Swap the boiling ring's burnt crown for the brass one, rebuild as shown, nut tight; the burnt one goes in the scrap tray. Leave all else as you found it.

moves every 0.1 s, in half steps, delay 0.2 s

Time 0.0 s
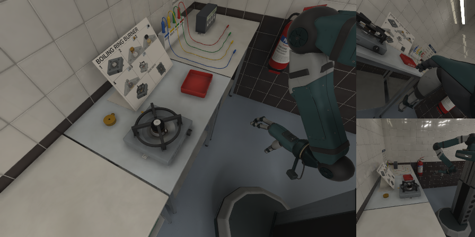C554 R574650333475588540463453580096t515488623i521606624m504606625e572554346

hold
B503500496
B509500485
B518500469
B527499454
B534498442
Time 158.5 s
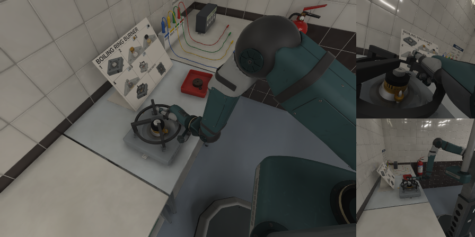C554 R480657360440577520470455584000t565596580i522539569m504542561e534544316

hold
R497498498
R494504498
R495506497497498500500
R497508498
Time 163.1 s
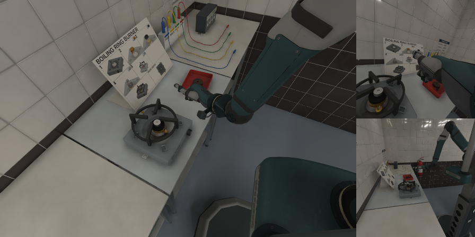C554 R502626356442580515483470594000t564595580i523549567m505548569e556509302

R523480475488504499500
R512490487
hold
hold
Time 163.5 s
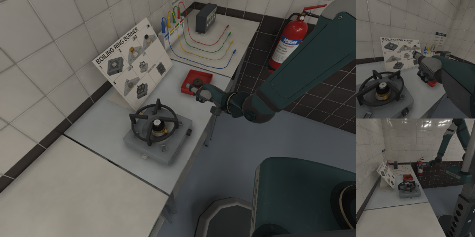C554 R510619347443582509488481597000t564595580i523549567m505548569e564500292

hold
hold
R502500501500500500500
R502502504
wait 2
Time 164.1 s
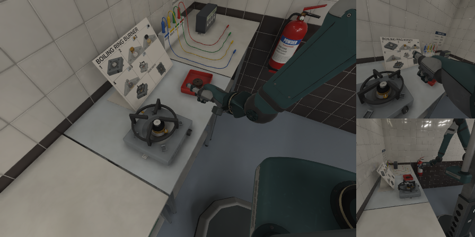C554 R510618347443582509488482598000t564595580i523549567m505548569e565500291

R502500501500500500500
hold
Ri500500502m500501502
R494502501501496498500i499511523m500513526
R483506503505492496500i500530537m500534541
R467514506509486491500
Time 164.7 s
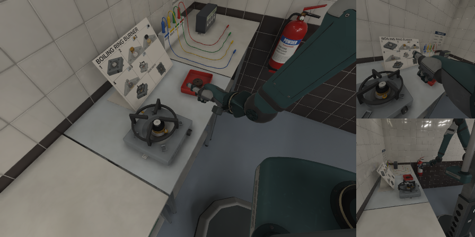C554 R510619347443582509489482598000t564595580i523548567m505548570e565500292

R454520509513482489500
R443524511515478486500i501510504m500511504
R436526511518476486500
R431528510520474485500
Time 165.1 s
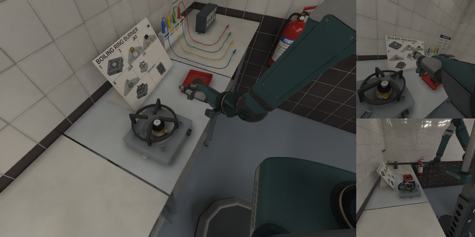C554 R504621348447585509479477595000t564595580i523576604m505580610e561503294

R431528510520474485500i500501500m500501500
R430530509520476485500
R431530510520476485500
R430528509520476485500
